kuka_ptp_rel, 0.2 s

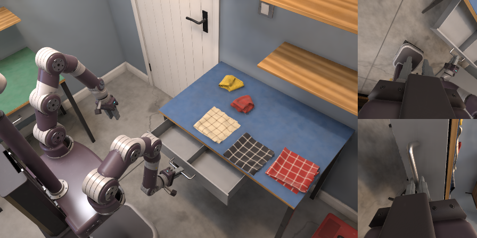R joints -10 76 47 81 11 -87 -86, 456 -158 674, 90 -2 -43, 43 0 91, 12. L joints 9 21 4 133 22 21 -4, 366 206 929, 8 -12 -99, 42 -90 14, 30. Torso joints 683. Base. Camera -41 -818 2066, 41 50 -76, 70 -71 -9

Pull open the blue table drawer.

R: PTP_REL {A1 -0.30, A2 0.01, A3 0.53, A4 0.32, A5 0.27, A6 -0.82, A7 0.27}
R: GRIP(0.0)
